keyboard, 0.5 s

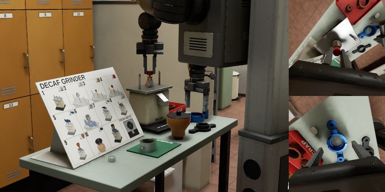R 234 446 1839, 0 100 0, 66 0 -75, 92. L 24 272 1756, 0 100 0, 100 0 -1, 24. Base. Camera 510, 0 21 98, 100 0 0

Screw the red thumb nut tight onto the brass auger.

L> f4 x10
